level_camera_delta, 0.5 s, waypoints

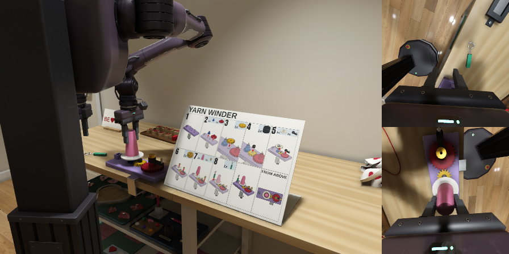R -242 356 1063, 0 100 1, -58 0 -82, 41. L -450 350 1104, 1 100 0, 27 -1 96, 38. Base. Camera 482, 0 28 96, 100 2 0

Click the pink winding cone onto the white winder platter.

R500502500500500500491 L500500500 B500500500
